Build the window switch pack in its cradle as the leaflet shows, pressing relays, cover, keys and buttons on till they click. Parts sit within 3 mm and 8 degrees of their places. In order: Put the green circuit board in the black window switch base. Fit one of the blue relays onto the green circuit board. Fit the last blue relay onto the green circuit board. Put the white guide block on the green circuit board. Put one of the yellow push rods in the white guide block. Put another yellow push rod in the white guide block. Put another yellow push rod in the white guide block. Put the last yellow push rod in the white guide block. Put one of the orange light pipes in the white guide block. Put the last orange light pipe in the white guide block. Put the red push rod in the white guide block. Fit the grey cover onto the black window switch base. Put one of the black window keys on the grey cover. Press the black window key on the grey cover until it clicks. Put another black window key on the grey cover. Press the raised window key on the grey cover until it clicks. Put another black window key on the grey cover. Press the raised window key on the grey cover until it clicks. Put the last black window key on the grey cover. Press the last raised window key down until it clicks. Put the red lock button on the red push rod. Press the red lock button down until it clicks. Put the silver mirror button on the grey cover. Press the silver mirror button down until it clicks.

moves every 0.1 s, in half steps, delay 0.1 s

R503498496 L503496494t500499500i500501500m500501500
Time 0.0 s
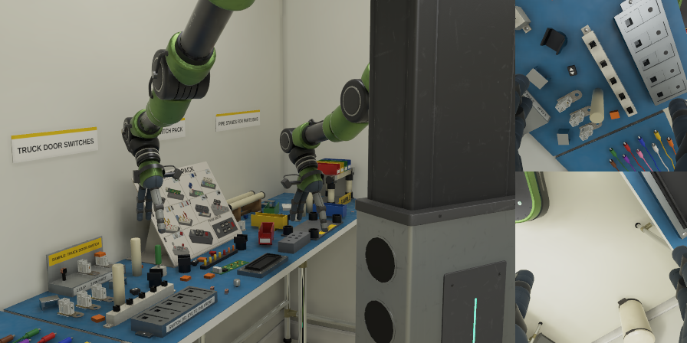C509 R536602639500600500454500589126t500425646i512574647m488574647e566516582 L433590599500600500546500411126t500575645i512426647m488426647e462500543

R499502494502496502500 L494500489504502499500t500491500i500509500m500509500
R498508489505492507500 L477506480509506497500t500488500i500512500m500512500
R493518481508484513500 L453516464515512496500t500489500i500511500m500511500
R490526474511478520500 L429520450521520493500t500489500i500511500m500511500
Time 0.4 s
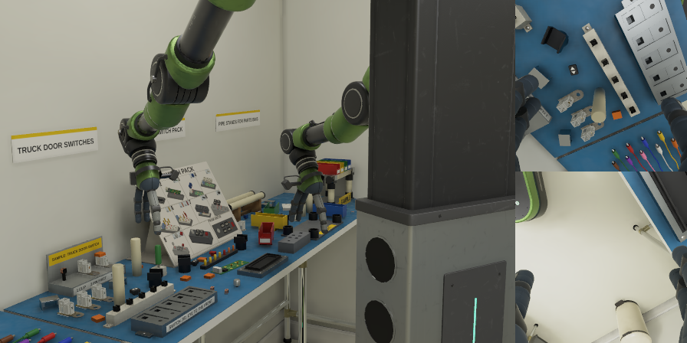C509 R536603638498600501452498587126t500425646i512574647m488574647e566517581 L430591598501600503544502410113t500566646i512436647m488436647e461502541

R487532467514472523500 L416522435525526494500t500489500i500511500m500511500
R486532465516470525500t500501500i500499500m500499500 L413518429527530496500t500489500i500511500m500511500
R486528463516468525500t500509500i500491500m500491500 L420510424527532498500t500489500i500511500m500511500
R488524462514466523500t500512500i500488500m500488500 L426502423526532502500t500489500i500511500m500511500
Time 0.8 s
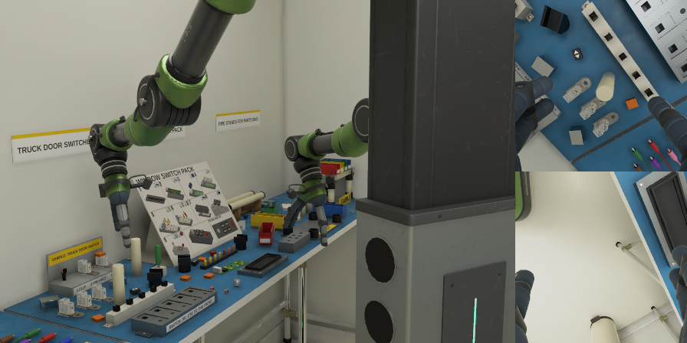C509 R533609633483598508439483577126t500426646i512573647m488573647e571526570 L416595587507598518529515406087t500553646i512448647m488448647e457513529

R492518460514464523500t500511500i500489500m500489500 L435494418523534506500t500489500i500511500m500511500
R493514458515464521500t500510499i500490499m500490499 L444488413521536508500t500489500i500511500m500511500
R495508457517464521500t500511500i500489500m500489500 L455482407518536511500t500489500i500512500m500512500
R495502457517462519500t500511500i500489500m500489500 L462478400516536513500t500488500i500512500m500512500
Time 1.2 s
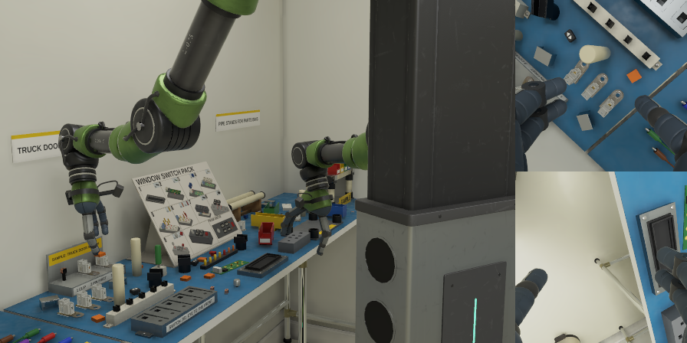C509 R530612627467594511427468560100t500440646i512558647m488558647e576534558 L404594573509595530508529405062t500540646i512461647m488461647e458523514

R497498455515462517500t500512500i500488500m500488500 L471474394513538516500t500488500i500512500m500512500
R497496455516462515500t500511500i500489500m500489500 L480472389509538518500t500498499i500502499m500502499
R499494455516462513500t500511500i500489500m500489500 L489472385505538519500t500487497i500510498m500510498
R501492456516460513500t500511500i500488500m500488500 L496474380501536518500t500495500i500505500m500505500
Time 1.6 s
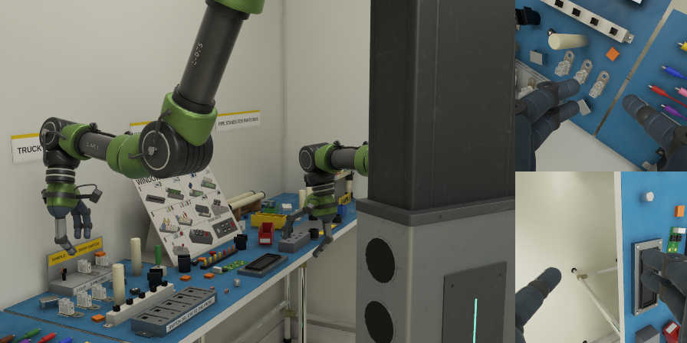C509 R529612619455589511419455538073t500454646i512544647m488544647e582539547 L398590554508593536483537409041t500530646i512471647m488471647e464532499

R501490458516460513500t500512500i500488500m500488500 L502476377497536518500t500488497i500509498m500509498
R503488458516460511500t500512500i500488500m500488500 L509478376495536517500t500477490i500519494m500519494
R503488458515460509500t500501500i500499500m500499500 L515480377491534517500t500494499i500504499m500504499
R505486460515460507500t500512497i500490498m500490498 L519484375487532516500t500508503i500495502m500495502
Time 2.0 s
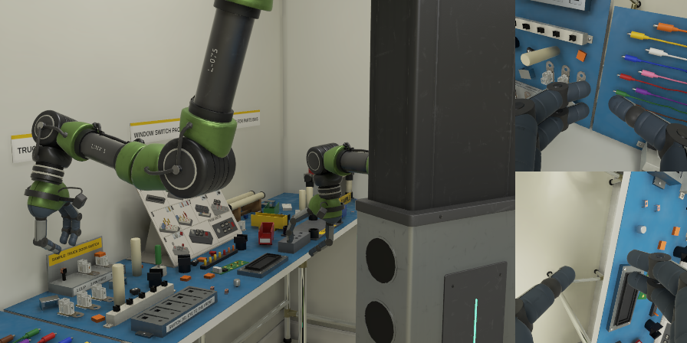C509 R529610612448585508417447515049t500466646i512533647m488533647e588541537 L398586535506594534462533414017t500516642i512482644m488482644e475539487

R504486462515460507500t500505500i500495500m500495500 L521488376483532515500
R506486463515460507500t500512497i500490498m500490498 L524492378481530515500t500510503
R506488464515460505500t500524491i500481494m500481494 L528496379478530512500
R506488466516458503500t500506499i500495499m500495499 L532500380476528510500
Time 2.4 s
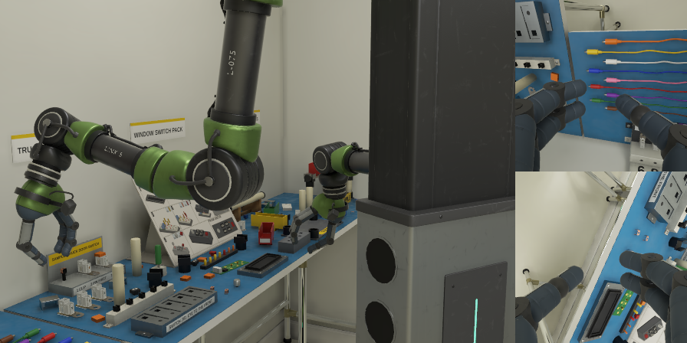C509 R529608604443582501419443486030t500477644i512524646m488524646e592542529 L401584510502597523440520422028t500523645i512478646m488478646e487542478

R507488469516458501500t500492503i500505502m500505502 L532502382472528508500
R507490471516458501500 L533506388473526506500
R508492475516460499500 L530506408475520504500
R508494477516460499500 L524506429481514503500
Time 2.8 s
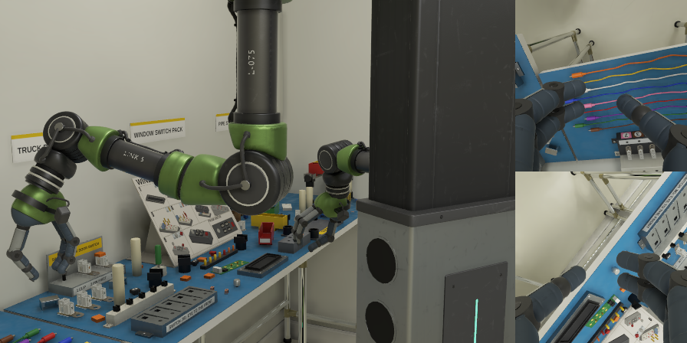C509 R530606598443582494426446460032t500475645i512524646m488524646e596543523 L407585488500600507427505432029t500524645i512477646m488477646e499543472

R507494481517460497500 L515504458488510502500
R509496483517460497500 L508502479
R509498485517460495500 L503500492498502500500
R508500487517460493500
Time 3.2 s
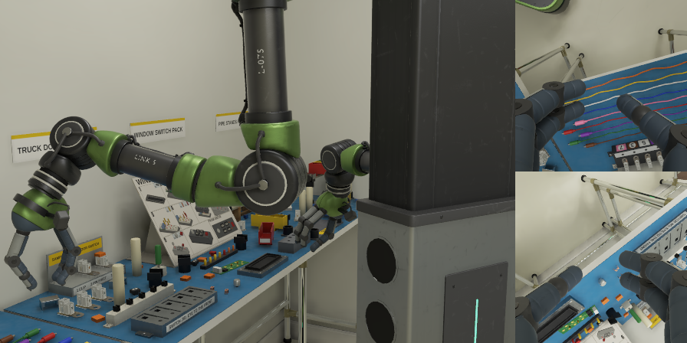C509 R532605595447584489438452437035t500473645i512525647m488525647e598542519 L409585481500600500423500436029t500524645i512477646m488477646e505542471

R508502491515460492500
R507502497516460490500
R506506501516460490500
R506508503516460490500
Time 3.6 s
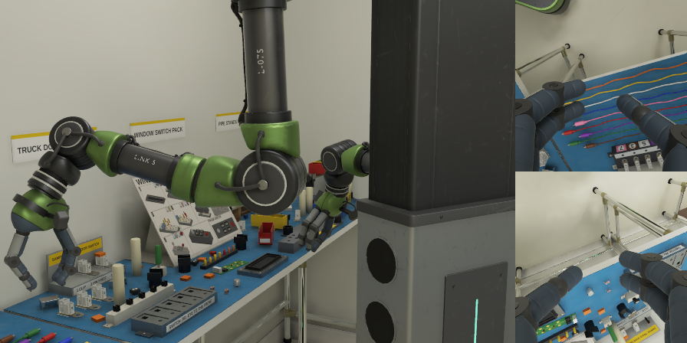C509 R533606594455588485454463419035t500473645i512525647m488525647e600542518 L409585481500600500423500436029t500524645i512477646m488477646e505542471

R505510507516460489500
R504510511516462489500
R504512515516462487500
R503512517516462487500
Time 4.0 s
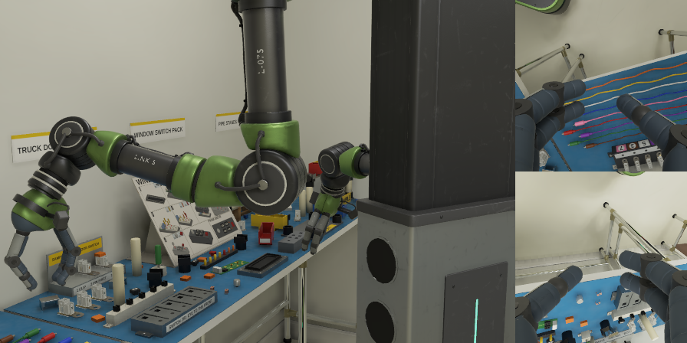C509 R534607595464592484471472408035t500473645i512525647m488525647e599542519 L409585481500600500423500436029t500524645i512477646m488477646e505542471

R503512519517462485500
R501514520516464487500
R501512520514470488500
R499508516510478491500
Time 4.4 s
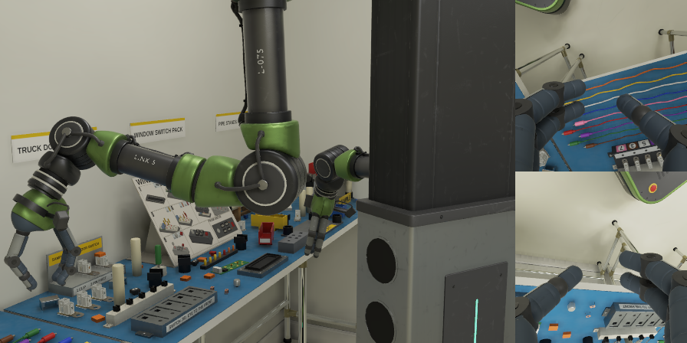C509 R534610599477596486494485401035t500473645i512525647m488525647e598543521 L409585481500600500423500436029t500524645i512477646m488477646e505542471

R501504508507486493500
R502502502
hold
hold
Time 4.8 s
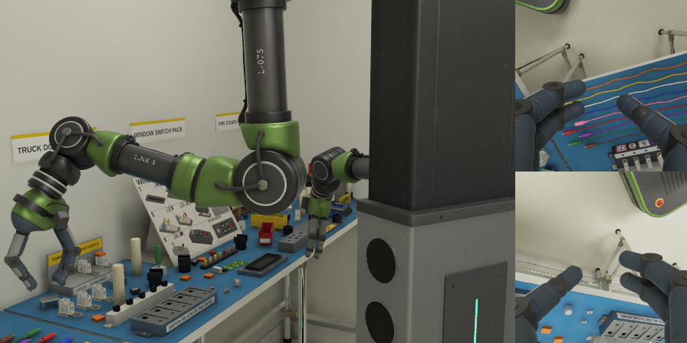C509 R534611601482598489502489401035t500473645i512525647m488525647e597543522 L409585481500600500423500436029t500524645i512477646m488477646e505542471

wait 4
R502498498 L502498498
hold
hold
hold
B501499504
B504496513
B509492527
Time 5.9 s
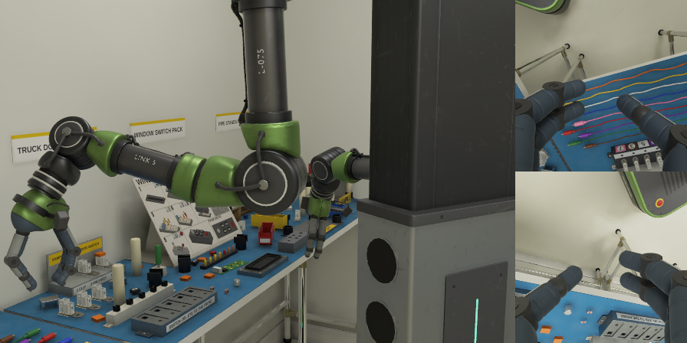C509 R533611601482598488503489401035t500473645i512525647m488525647e597543522 L409585480500600500424500435029t500524645i512477646m488477646e505542471

B514489540
B517486551
B520483560
B523481568
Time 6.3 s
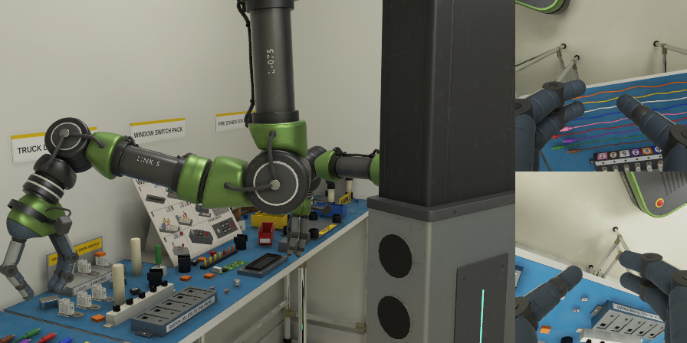C509 R519611605484598486516489402035t500473645i512525647m488525647e593543534 L412585469500600500433500426029t500524645i512477646m488477646e508542472

B525480573
B525480575
B525480574
B524481571
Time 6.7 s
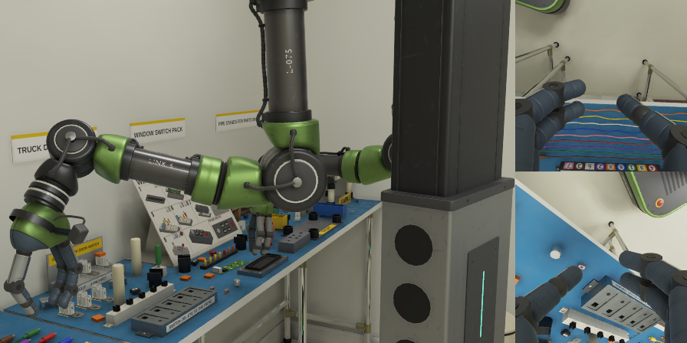C509 R495611608487598483537489408035t500473645i512525647m488525647e583543554 L421585452500600500451500413029t500524645i512477646m488477646e513542475

B522483566
B519485558
B516487548
B512490536
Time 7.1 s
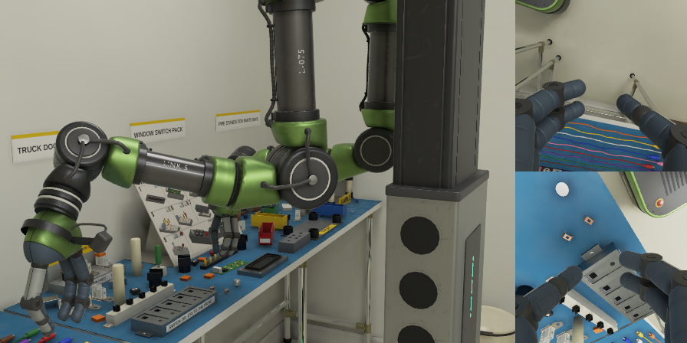C509 R474612606491598481554489416035t500473645i512525647m488525647e570543570 L430585438500600500469500405029t500524645i512477646m488477646e517542479

B507493523
B503496510
B504494502
B509484500
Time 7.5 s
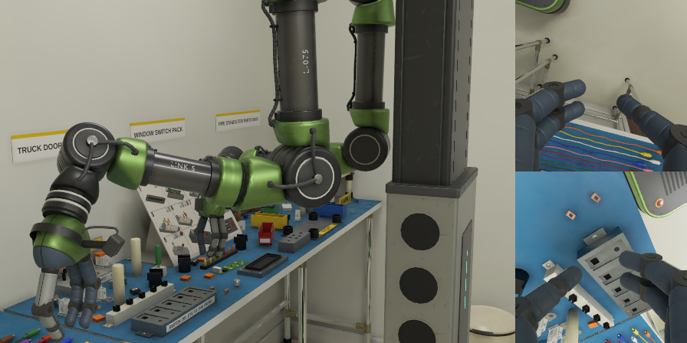C509 R468611604492598480559489420035t500473645i512525647m488525647e564543575 L434585434500600500474500403029t500524645i512477646m488477646e519542481

B517470500
B523459500
B528452500
B530449500
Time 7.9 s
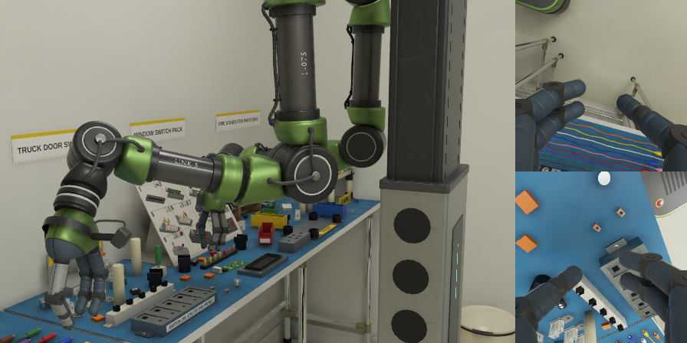C509 R467611619492598481559489420035t500473645i512525647m488525647e564543588 L434586449500600501474501403029t500524645i512477646m488477646e518542494

R500500502498500500500 B530449500
B527454500
B522462501
B515473501
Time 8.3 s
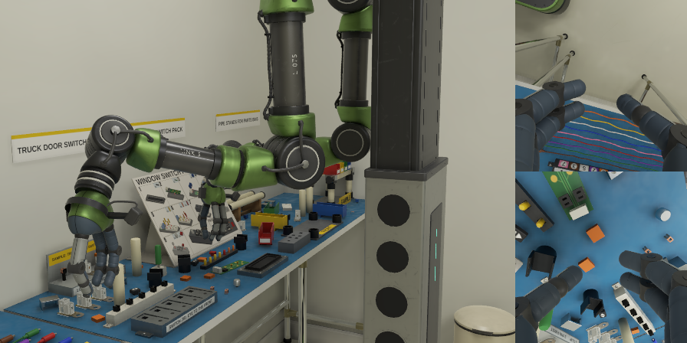C509 R466612646492598479559488420035t500473645i512525647m488525647e562543614 L432585476500600500474500403029t500524645i512477646m488477646e517542519

B508485500
hold
hold
R501498494
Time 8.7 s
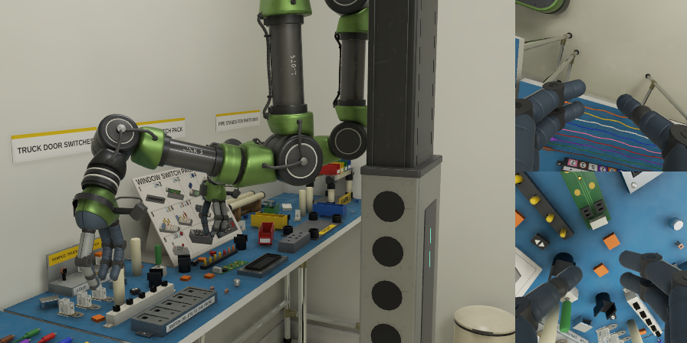C509 R466611652492598480559488420035t500473645i512525647m488525647e562543623 L432585482500600500474500403029t500524645i512477646m488477646e517542528

hold
hold
hold
hold
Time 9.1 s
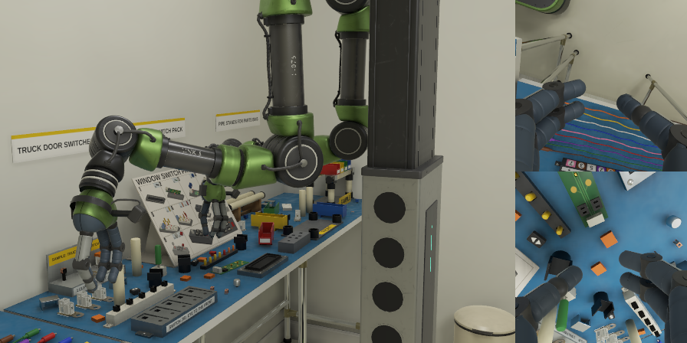C509 R466611651492598480559488420035t500473645i512525647m488525647e562543622 L432586481500600500474500403029t500524645i512477646m488477646e517542528

hold
hold
hold
hold
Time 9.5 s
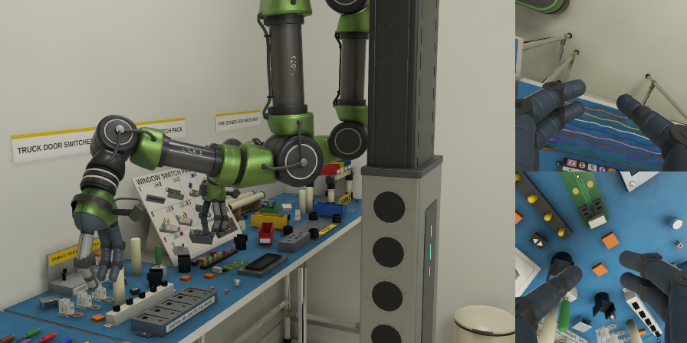C509 R466611651492598480559488420035t500473645i512525647m488525647e562543623 L432585481500600500474500403029t500524645i512477646m488477646e517542528

hold
R502504502 L502502502
R502516500e500516500 L502514500e500516500
R502532500e500534500 L504532501e500534500
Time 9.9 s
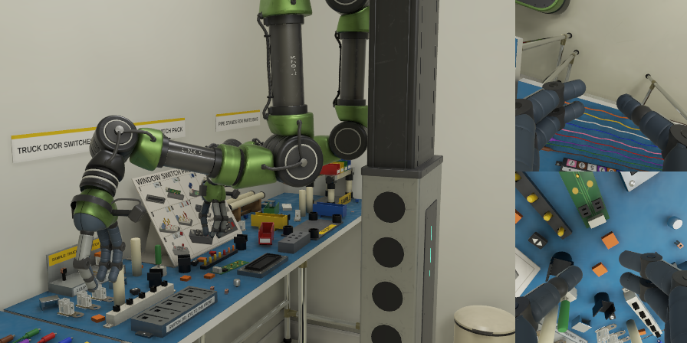C509 R466612651492598480559488420035t500473645i512525647m488525647e562543623 L432586481500600500474500403029t500524645i512477646m488477646e517542528

R502544498e500548500 L504546499e500548500
R502544498e500550500 L502546498e500550500
R502536500e500540500 L502536498e498540500
R502520500 L502518500
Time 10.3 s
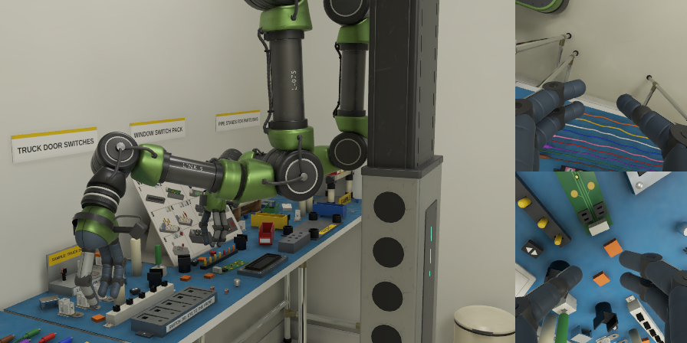C509 R466620651492598480559488420035t500473645i512525647m488525647e562550623 L432594481500600500474500403029t500524645i512477646m488477646e517549528

hold
L502500500
hold
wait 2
R504512499
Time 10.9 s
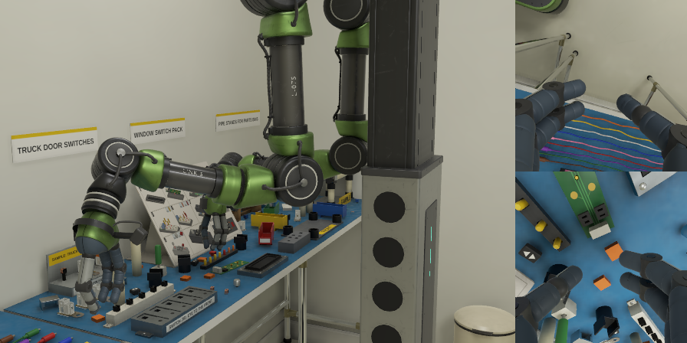C509 R466621651492598480559488420035t500473645i512525647m488525647e562552623 L432595481500600500474500403029t500524645i512477646m488477646e517552528

R508526499
R512542498500502500500
R515550496
R513546496
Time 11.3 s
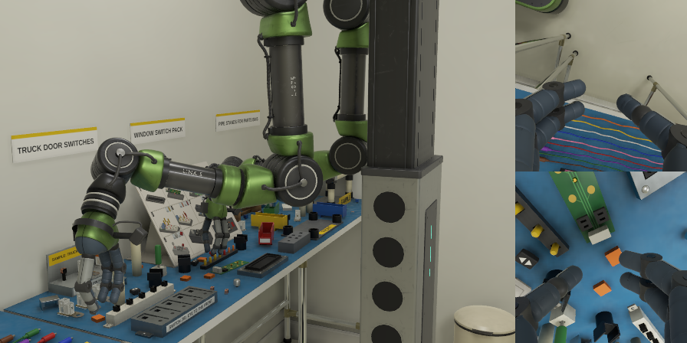C509 R467625651492598480558488420035t500473645i512525647m488525647e562552623 L432595481500600500474500403029t500524645i512477646m488477646e517552528

R511536498
R506520499
hold
hold
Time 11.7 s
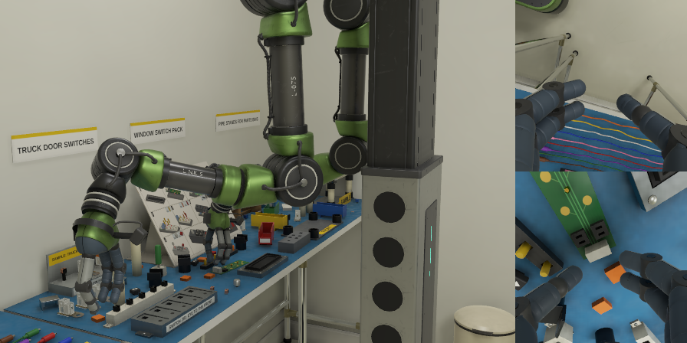C509 R468632650492598480558488419035t500473645i512525647m488525647e562552623 L432595481500600500474500403029t500524645i512477646m488477646e517552528

hold
R502510500
R502522500
R502528500
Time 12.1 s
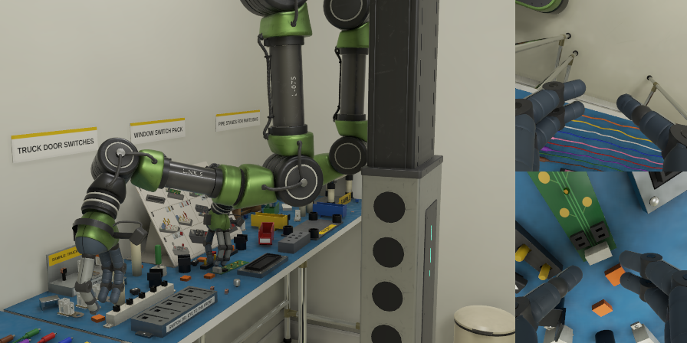C509 R468634650492598480558488419035t500473645i512525647m488525647e562552623 L432595481500600500474500403029t500524645i512477646m488477646e517552528

R502526500
R502516500
hold
hold
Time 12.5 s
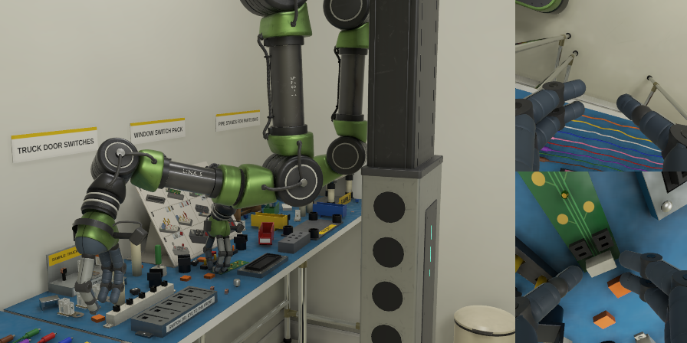C509 R468638650492598480558488419035t500473645i512525647m488525647e561552623 L432595481500600500474500403029t500524645i512477646m488477646e517552528

hold
Rt500505500i500495500m500495500
hold
Rt500505500i500495500m500495500
Rt500505500i500495500m500495500
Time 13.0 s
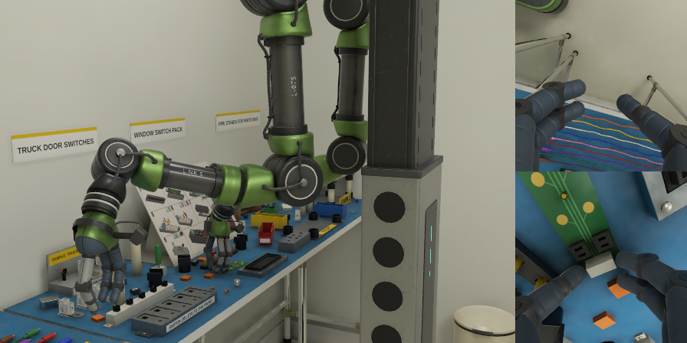C509 R468638650492598480558488419027t500477645i512521647m488521647e561552623 L432595481500600500474500403029t500524645i512477646m488477646e517552528

Rt500505500i500495500m500495500
Rt500505500i500495500m500495500
Rt500500499i500500499m500495500
Rt500499499i500500499m500495500
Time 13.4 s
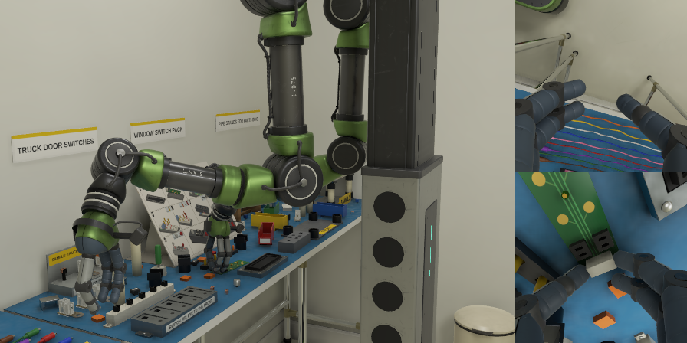C509 R468638650492598480558488419021t500480646i512520647m488517647e561552623 L432595481500600500474500403029t500524645i512477646m488477646e517552528

Rm500495500
Rm500495500
Rm500495500
Rm500495500
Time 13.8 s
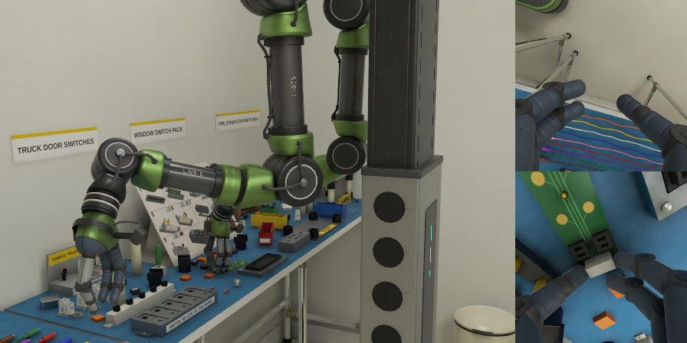C509 R468638650492598480558488419020t500479645i512520646m488511647e561552623 L432595481500600500474500403029t500524645i512477646m488477646e517552528

Rm500495500
Rt500506498i500495499m500495498
Rt500520491i500484494m500486492
Rt500532483i500474489m500477486
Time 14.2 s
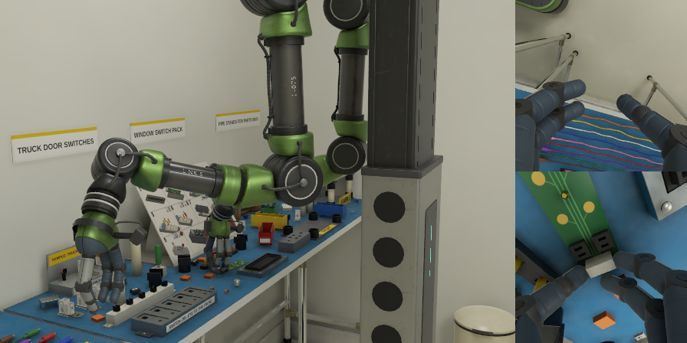C509 R468638650492598480558488419014t500481645i512519646m488505646e561552623 L432595481500600500474500403029t500524645i512477646m488477646e517552528

R502490500t500532482i500470486m500478486
R502476500t500527485i500466484m500486492
R506460501t500524486i500464482
R512450502502498500500t500524487i500463482
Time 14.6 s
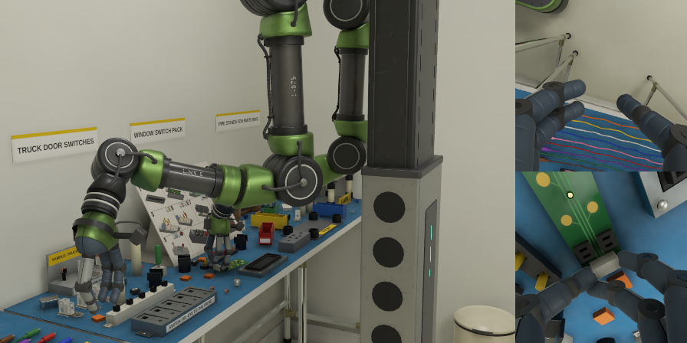C509 R468636650492598480558488419002t500488641i512522647m488492639e561552623 L432595481500600500474500403029t500524645i512477646m488477646e517552528

R527446507505494497500
R547446510509486493500
R559450514513478492500
R561460512516476490500
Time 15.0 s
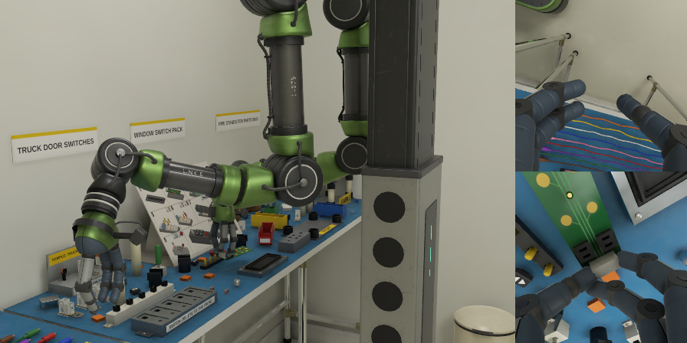C509 R474626652495598483562490422002t500488642i512522647m488492639e566552621 L432595481500600500474500403029t500524645i512477646m488477646e517552528

R551476511512480492500
R539496509507488495500
R523506506i500463481
hold
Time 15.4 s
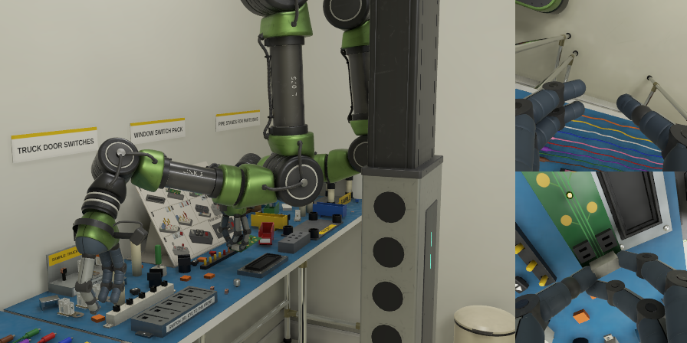C509 R482622654501599489569492429002t500488642i512522647m488492639e574551618 L432595481500600500474500403029t500524645i512477646m488477646e517552528

R506502501
hold
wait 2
R517504493496502497500t500524488i500462480
R533510483493502493500
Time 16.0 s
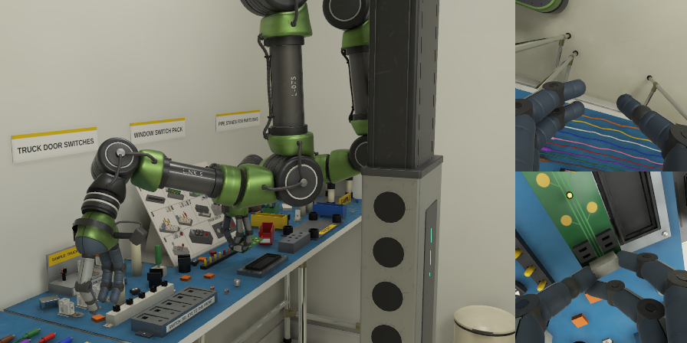C509 R483623654501599490570492429002t500488642i512522647m488492639e575551618 L432595481500600500474500403029t500524645i512477646m488477646e517552528

R551518476488504488500
R555524473486504486500
R548528478488504490500
R533530485
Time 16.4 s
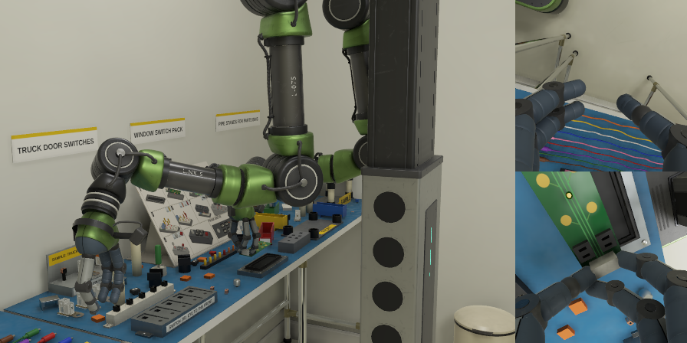C509 R490626650507598484568484428002t500487642i512522647m488492639e577550616 L432595481500600500474500403029t500524645i512477646m488477646e517552528

R517520493
hold
hold
hold
